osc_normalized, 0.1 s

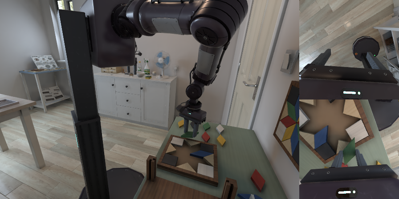R 287 -346 61, 0 0 -100, -15 99 0, 37. L 339 365 244, 0 0 -100, 0 -100 0, 110. Base. Camera -201 -740 442, 51 79 -34, 84 -54 1

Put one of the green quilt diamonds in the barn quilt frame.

[-0.026, -0.054, 0.000, -0.001, 0.001, 0.102, 0.41, 0.000, 0.000, 0.000, 0.000, 0.000, 0.000, -1.00, 0.000, 0.000, 0.000]
